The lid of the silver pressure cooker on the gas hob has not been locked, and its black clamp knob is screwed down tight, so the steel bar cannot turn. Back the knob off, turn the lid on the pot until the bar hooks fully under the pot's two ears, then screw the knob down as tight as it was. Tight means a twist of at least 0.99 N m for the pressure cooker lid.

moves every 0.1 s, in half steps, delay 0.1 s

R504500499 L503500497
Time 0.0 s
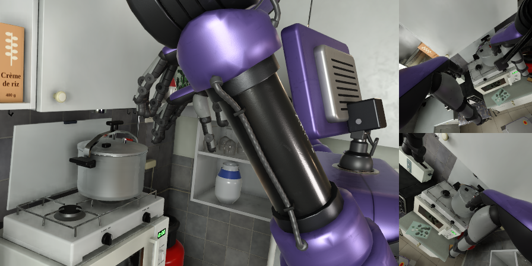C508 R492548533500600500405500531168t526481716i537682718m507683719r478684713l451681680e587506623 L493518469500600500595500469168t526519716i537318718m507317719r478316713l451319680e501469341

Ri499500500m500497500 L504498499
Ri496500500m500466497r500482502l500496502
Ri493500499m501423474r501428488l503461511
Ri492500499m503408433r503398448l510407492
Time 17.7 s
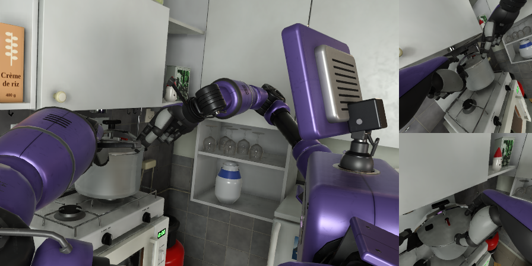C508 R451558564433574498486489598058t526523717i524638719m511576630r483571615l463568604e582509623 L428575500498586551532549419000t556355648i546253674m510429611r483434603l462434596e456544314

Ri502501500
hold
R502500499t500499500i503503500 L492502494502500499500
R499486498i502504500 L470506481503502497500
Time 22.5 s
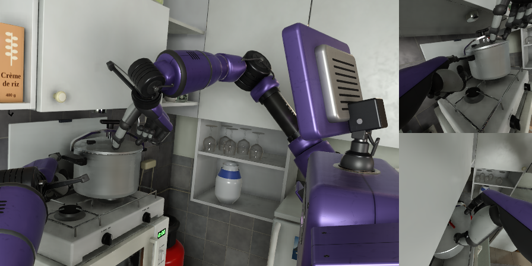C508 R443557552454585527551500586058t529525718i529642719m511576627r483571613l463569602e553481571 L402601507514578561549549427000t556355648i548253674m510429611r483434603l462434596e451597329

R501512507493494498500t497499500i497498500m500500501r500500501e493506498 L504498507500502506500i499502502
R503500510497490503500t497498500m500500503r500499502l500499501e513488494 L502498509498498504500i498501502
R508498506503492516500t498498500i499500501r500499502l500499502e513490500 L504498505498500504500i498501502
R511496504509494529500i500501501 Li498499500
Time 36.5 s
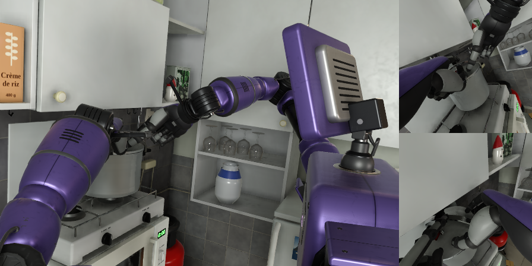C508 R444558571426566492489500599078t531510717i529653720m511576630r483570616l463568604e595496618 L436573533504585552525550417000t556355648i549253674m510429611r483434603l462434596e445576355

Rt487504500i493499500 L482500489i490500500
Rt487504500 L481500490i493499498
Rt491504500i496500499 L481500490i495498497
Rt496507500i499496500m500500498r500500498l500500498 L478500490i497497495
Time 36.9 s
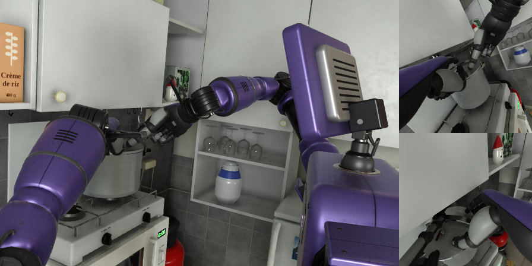C508 R443557571426566492489500599078t530510718i527652720m511576630r483570616l463568604e595496618 L434573531504585552524550417000t556355648i544252673m510429611r483434603l462434596e445577354

Rt497514500i500489500m500499494r500500495l501501496 L477500491i498498497
Rt496520499i499483500r500500495l501501495 L478500493i496500499
Rt495518500i498486500m500500494r500500495l501501496 L476500494i494501502
Rt494511500i497490500m500500494r499500495l501501496 L479500497i490503504
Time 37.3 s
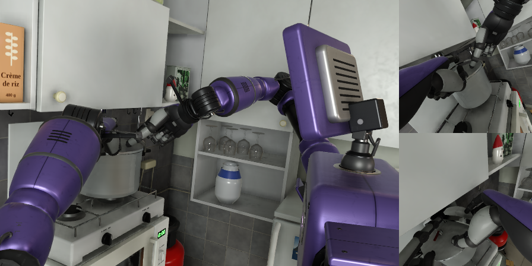C508 R444558571426566491489501599069t533516718i530647720m511576624r483570611l463569600e595496618 L431573529504585552523550417000t556355648i549252673m510429611r483434603l462434596e446577353

Rt493504500i497496500m500500495r499501495l501501496 Li488504505
Rt493501499i497500499m500500495r500501495l501501496 Li489502503
Rt493500499i497502499m500500495r500501495l500501496 Li489500501
Rt493499500i497504500m500501496r500502496l500501497 Li489498497
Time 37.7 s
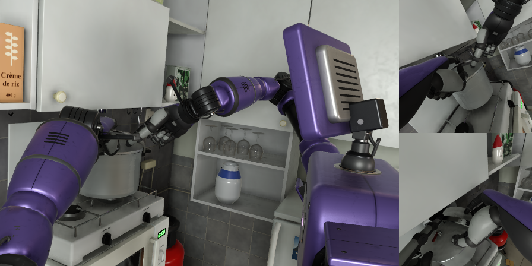C508 R444558571426566491489501599067t534516718i530644720m511576617r483571605l463571594e595496618 L430572529504584554522552417000t556355648i549255677m510429611r483434603l462434596e446578352

Rt493498500i497505500m500501501r499502499l500500501 L486500496i489495494
Ri496505500m500501505r499501503l501499503 L482492492
Rt492498500i496505500m500500506r500500505l501499504 L480490489i489495494
Rm500499506r500499505l501499504 L477492491
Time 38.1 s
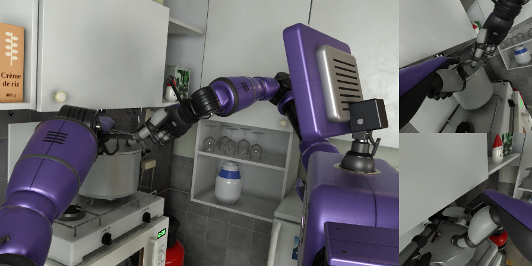C508 R444558571426566491489501599071t535514718i530646720m511577618r482572605l462571595e595496618 L429572528504585553522551417000t556355648i549256678m510429611r483434603l462434596e446578351

Rt492499500m500499505r500499504l501499504 L476496497
Rm500500504r500499504 L476498500501486489500i489495494
Rm500500503l501499502 L476500502i489495494
Ri497503500r500500502l500500502 L474500504i489495494
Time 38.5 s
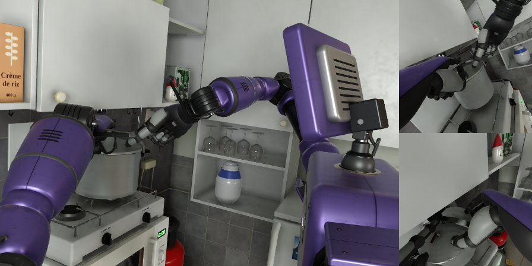C508 R444558571426567491490501599074t535512718i529648720m511576624r483571610l463569600e595496618 L427571527504585553521551417000t556355648i551258681m510429611r483434603l462434596e446577351

Rm500500502r500500502 L474502507i489495494
L474502507i490494494
Ri497502499l501500501 L475504508i490494494
L475506511i490494495
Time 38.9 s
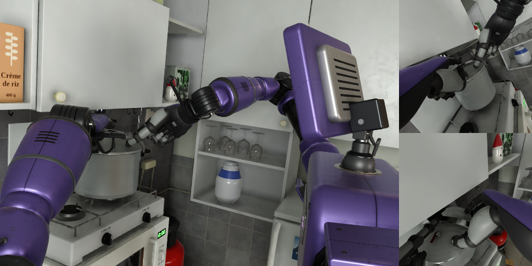C508 R444558571426567491489501599074t535512718i529649720m511576627r483571612l462569601e595496618 L426571528503584554520553417000t556355648i555261683m510429611r483434603l462434596e446578352

Rm500500501 L475504514i490494495
L478504514494482487500i490494495
L479506513i490494495
L481506508i490494495
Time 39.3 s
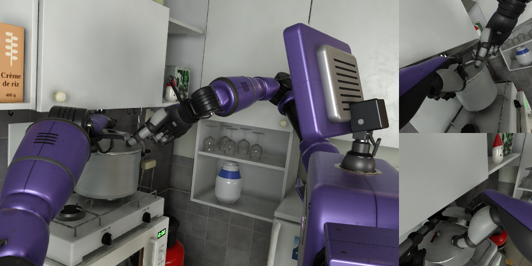C508 R444558571426567491489501599074t534513718i529650719m511576627r483571613l463569602e595496618 L424570529503583556519554418000t556355648i560262683m510429611r483434603l462434596e446579353

Rr500500501 Li490494495
Li490494495
Li490494495
Rt492499500 L497506503493482485500i490494495
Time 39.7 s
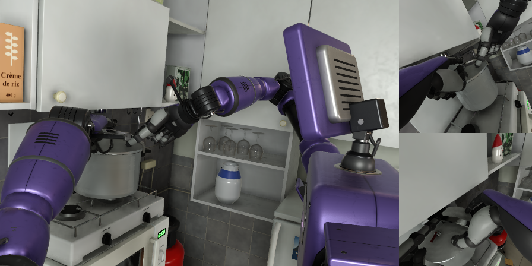C508 R444558571426567491490501599074t535513718i529651719m511576627r483571613l463569602e595496618 L424571529502583555520554418000t556355648i564262683m510429611r483434603l462434596e446579353

Ri498502500m500500501r500500501l500499501 L520508496494480487500
R492516494499502496500t492498500m500500502r500500502l500499502 L538508489494480490500i490494495
R486494480500506497500m500500502 L544504484i490494495
R482486476499506498500t491498500i497503500e443480462 L534500484i490494494
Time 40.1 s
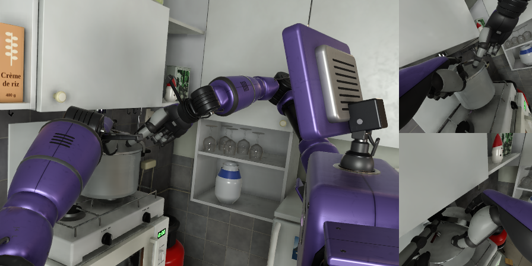C508 R444558571426567492491502600075t533512718i528651719m511576629r483571615l463568604e595495617 L430572528501584555528552420000t556355648i555259681m510429611r483434603l462434596e446578350

R482492482t493498499 L518498487i489495494
R492504494t499499500i500501500 L503498492i495495494
R501516502t501500500 L498498501i498495495
R505526503 L490500503i500495495
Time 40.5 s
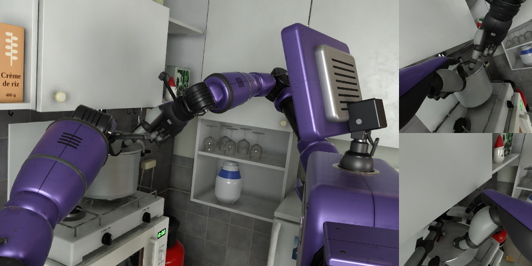C508 R440557568426567493493502600079t526509718i527653719m511576630r483571615l463568604e590492613 L432572525501584554531551420000t556355648i545256679m510429611r483434603l462434596e446576347

R504532499i499500500 L483502502i499495495
R502532499500502497500t497502500 L477502498i497495495
R500530500499502496500t495502500i496500500 L479502500i494495494
Rt492502500i495500500 L480500504i489495494
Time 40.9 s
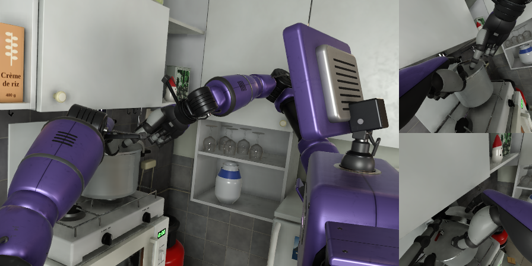C508 R441558567425566494492501600079t532509718i530653720m511576630r483571615l463568604e590493614 L430572525501585553528551419000t556355648i550253675m510429611r483434603l462434596e446576348

Rt490503500 L480500504i489495494
Rt489503499i494499499 L478502505i489495494
Rt491502499i495500499 L477502507
Rt493505500i497495500m500500498r500500498l501501499 L480500507i489495494
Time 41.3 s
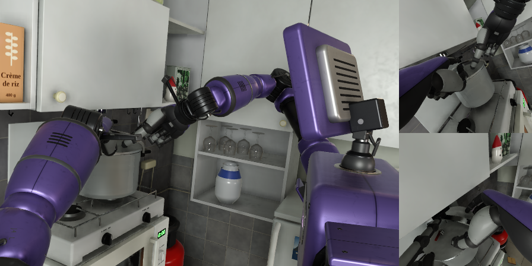C508 R441558567425565494493500600079t532510718i528654719m511576630r483571615l463568604e590493613 L428572526500584554526552419000t556355648i549254677m510429611r483434603l462434596e446577348

Rt495510500i498491500m500499494r499500495l501501495 L482500510i489495494
Rt495508500i498493500 L484500509i489495494
Rt494506500i498495500m500500494r500500495l501501496 L484502509
Rt494505500m500500494r500501495l501501496 L485502510i497496494
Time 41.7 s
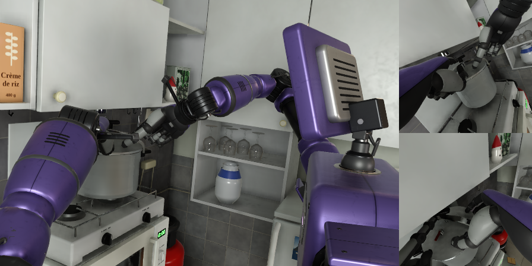C508 R442558568425566494493500600079t533510718i529654719m511575624r482571610l463569600e590493613 L426572527501584554528552419000t556355648i541251673m510429611r483434603l462434596e446577349

Rt493504500i497496500m500501496l500501496 L489502512i505496495
Rt494503500i497497500m500501499r500501499l500500499 L493502514i512496495
Rm500501503r500501501l500499502 L495504512i512496495
Ri497497500m500500504r500500503l501499503 L498502513i512496495
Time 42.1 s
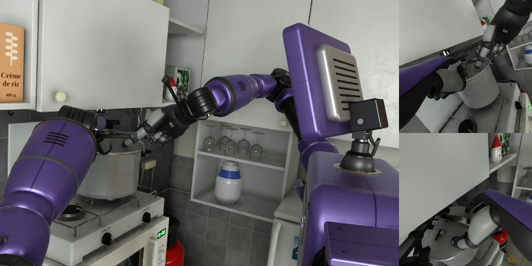C508 R442558568425566495493500600079t533510718i529655719m511576619r483571607l462570596e590493613 L423572528501584555531552420000t556355648i545250672m510429611r483434603l462434596e446577350

Rm500500504r500500503l501499503 Li510497495
Rt494501500m500500503r500499503 L502500509i506496495
Ri498497500m500500503l501500502 Li501496494
Rr500500502 Li496497495
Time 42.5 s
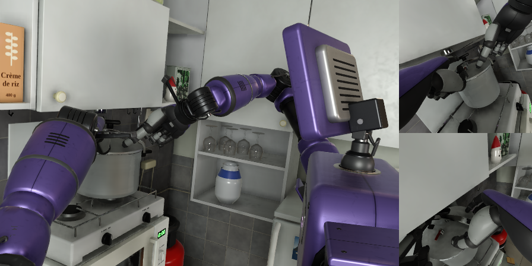C508 R442558568425566495494500600079t533511718i529655719m511576624r483571611l463569600e590492613 L423572528502584555533552421000t556355648i551250671m510429611r483434603l462434596e446577351

Rl500500502 L502500509i492497496
Rm500500501 L499502511i489501501
Rr499500501 L496504514i490504505
Rm500500501 L495506515i493504505
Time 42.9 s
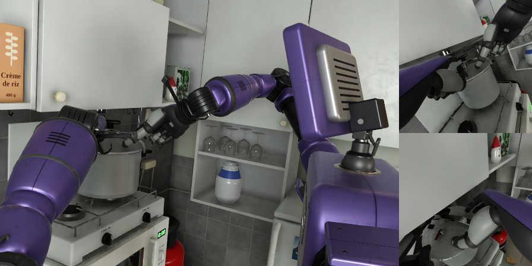C508 R442558568425566495494500600079t533511718i529655719m511576626r483571612l462569602e590492613 L423572529501584555531552420000t556355648i543250671m510429611r483434603l462434596e446577351

L495508512i499504505
Li504505506
Li509505506
Li511505505
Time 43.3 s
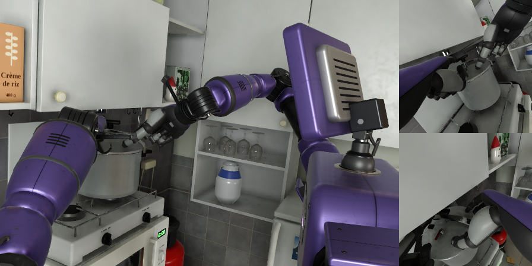C508 R442558568425566495494500600079t533511718i529655719m511576627r482571613l462569602e590492613 L423571530501583556530554421000t556355648i543253674m510429611r483434603l462434596e446578352

Li511504504
R493522498m500500501r500500501 L509508495i509500499
R495510497t493499500i497498501m500500502r500499502l501500501 L519508470i505497496
R500494494t494499500i498499501m500500502r500499502l501500502 L526506441i497496494
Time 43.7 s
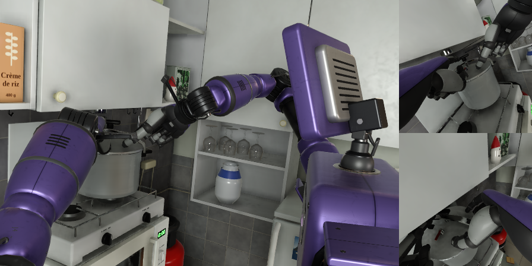C508 R442558568425566495494500600079t532511718i529655719m511576628r482571613l462569602e590492613 L424572529502583556532553421000t556355648i554253674m510429611r483434603l462434596e446578351

R509478489t495499500i498500500m500500502r500500502e488500495 L525500413i492498498
R525460489499500498500t497499500e498494494 L526496398i493501502
R541448496500504500500t499499500e506490495 L526496396496502498500i496503504
R553444494500508500500e505484488 L523498398
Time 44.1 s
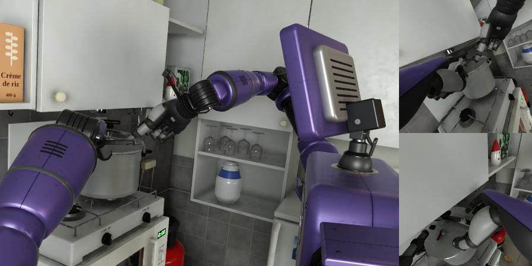C508 R444552567426567494494501600080t526509718i526655719m511576630r482571615l463569604e593491612 L428573511500583555532552421000t556355648i547251672m510429611r483434603l462434596e447579335

R555444482500510500500e500474476 L518500401i500501501
R552440463499512498500e489464462 L509500406
R550438444499512498500e480458449 L504500415
R544444438502510499500 L503500442
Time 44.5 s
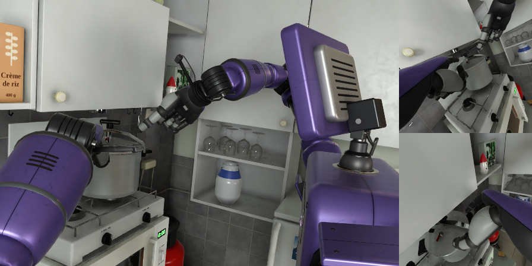C508 R456540562426567499501503600080t526509718i526655719m511576630r482571615l463569604e599484609 L431573490499584555532552421000t556355648i546252674m510429611r483434603l462434596e452581315

R537456447503510497500 L503500476
R523470465
R508488485499502498500
hold
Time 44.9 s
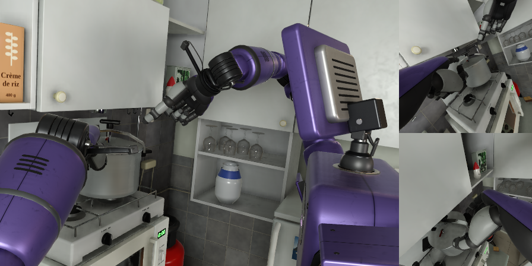C508 R462532553426567504507501600080t526509718i526655719m511576630r482571615l463569604e599476598 L431573485501584554532551420000t556355648i546252674m510429611r483434603l462434596e454581309

hold
hold
hold
L503498497
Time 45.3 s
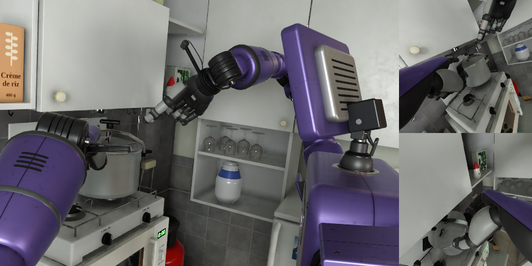C508 R462532553426567504507502600080t526509718i526655719m511576630r482571615l463569604e599476598 L431573485502585553532550419000t556355648i546252674m510429611r483434603l462434596e454581310

L505498496
L506498495
L505498496
hold
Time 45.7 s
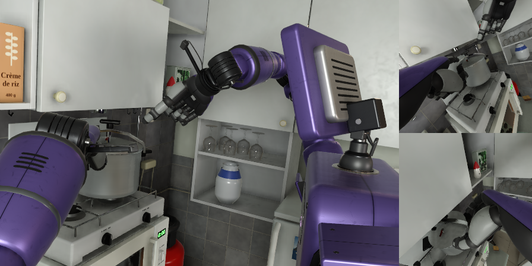C508 R462532553426567504507502600080t526509718i526655719m511576630r482571615l463569604e599476598 L431573484501585553532550419000t556355648i546252674m510429611r483434603l462434596e454581309

hold
hold
hold
hold
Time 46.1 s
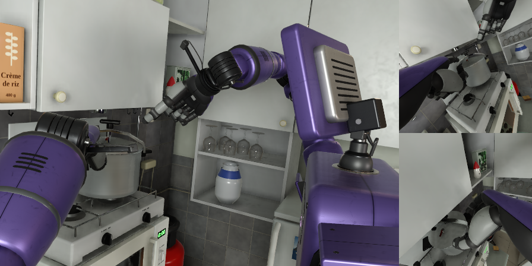C508 R462532553426567504507502600080t526509718i526655719m511576630r482571615l463569604e599476598 L431573484502585553532550419000t556355648i546252674m510429611r483434603l462434596e454581309

hold
hold
hold
hold
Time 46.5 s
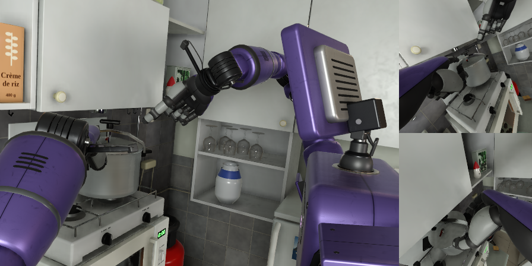C508 R462532553426567504507502600080t526509718i526655719m511576630r482571615l463569604e599476598 L431573484502585553532550419000t556355648i546252674m510429611r483434603l462434596e454581309

hold
hold
hold
hold
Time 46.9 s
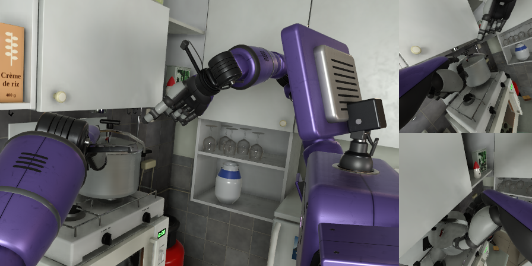C508 R462532553426567504507502600080t526509718i526655719m511576630r482571615l463569604e599476598 L431573484502585553532550419000t556355648i546252674m510429611r483434603l462434596e454581309

done
